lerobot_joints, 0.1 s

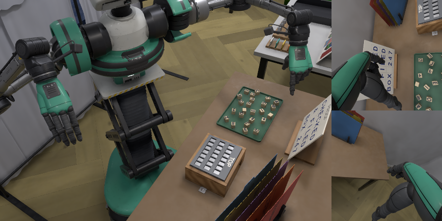R joints 23 71 24 139 80 -105 41, 352 -301 366, 0 0 -100, 100 0 0, 96, tips 15 -12 123, 21 106 124, 4 106 125, -13 107 122, -28 104 102. L joints 95 92 -80 101 97 -76 -20, 428 465 250, -18 15 -97, -86 44 23, 72, tips 15 12 123, 15 -106 124, 6 -44 75, -10 -40 66, -21 -39 59. Torso joints 270. Base. Camera 983 -316 954, -64 31 -70, 48 88 -5
{"right_j1.pos": 23.1, "right_j2.pos": 70.9, "right_j3.pos": 23.8, "right_j4.pos": 139.1, "right_j5.pos": 80.1, "right_j6.pos": -105.4, "right_j7.pos": 40.8, "right_grip.pos": 100, "right_thumb_x.pos": 15.0, "right_thumb_y.pos": -12.1, "right_thumb_z.pos": 123.1, "right_index_x.pos": 21.1, "right_index_y.pos": 105.7, "right_index_z.pos": 124.2, "right_middle_x.pos": 4.0, "right_middle_y.pos": 106.3, "right_middle_z.pos": 125.3, "right_ring_x.pos": -12.5, "right_ring_y.pos": 106.7, "right_ring_z.pos": 121.6, "right_little_x.pos": -28.1, "right_little_y.pos": 104.4, "right_little_z.pos": 102.2, "left_j1.pos": 94.9, "left_j2.pos": 92.3, "left_j3.pos": -80.5, "left_j4.pos": 101.0, "left_j5.pos": 96.8, "left_j6.pos": -75.5, "left_j7.pos": -20.1, "left_grip.pos": 75, "left_thumb_x.pos": 15.1, "left_thumb_y.pos": 12.3, "left_thumb_z.pos": 123.0, "left_index_x.pos": 15.3, "left_index_y.pos": -105.6, "left_index_z.pos": 123.8, "left_middle_x.pos": 6.2, "left_middle_y.pos": -44.0, "left_middle_z.pos": 74.6, "left_ring_x.pos": -10.0, "left_ring_y.pos": -39.9, "left_ring_z.pos": 66.4, "left_little_x.pos": -21.1, "left_little_y.pos": -39.3, "left_little_z.pos": 59.2, "t1.pos": 270.0, "forward.pos": 0.0, "left.pos": 0.0, "turn_left.pos": 0.0}

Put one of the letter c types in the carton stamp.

{"right_j1.pos": 23.4, "right_j2.pos": 71.4, "right_j3.pos": 23.8, "right_j4.pos": 139.0, "right_j5.pos": 80.5, "right_j6.pos": -105.3, "right_j7.pos": 40.9, "right_grip.pos": 100, "right_thumb_x.pos": 14.9, "right_thumb_y.pos": -12.0, "right_thumb_z.pos": 123.1, "right_index_x.pos": 21.1, "right_index_y.pos": 105.6, "right_index_z.pos": 124.3, "right_middle_x.pos": 3.9, "right_middle_y.pos": 106.3, "right_middle_z.pos": 125.3, "right_ring_x.pos": -12.6, "right_ring_y.pos": 106.7, "right_ring_z.pos": 121.6, "right_little_x.pos": -28.2, "right_little_y.pos": 104.3, "right_little_z.pos": 102.2, "left_j1.pos": 102.4, "left_j2.pos": 102.3, "left_j3.pos": -92.3, "left_j4.pos": 100.6, "left_j5.pos": 102.8, "left_j6.pos": -70.3, "left_j7.pos": -32.1, "left_grip.pos": 75, "left_thumb_x.pos": 15.1, "left_thumb_y.pos": 12.0, "left_thumb_z.pos": 123.1, "left_index_x.pos": 15.6, "left_index_y.pos": -105.7, "left_index_z.pos": 124.2, "left_middle_x.pos": 6.2, "left_middle_y.pos": -44.0, "left_middle_z.pos": 74.5, "left_ring_x.pos": -10.1, "left_ring_y.pos": -40.0, "left_ring_z.pos": 66.5, "left_little_x.pos": -20.8, "left_little_y.pos": -39.3, "left_little_z.pos": 59.2, "t1.pos": 268.3, "forward.pos": 0.0, "left.pos": 0.0, "turn_left.pos": 0.0}
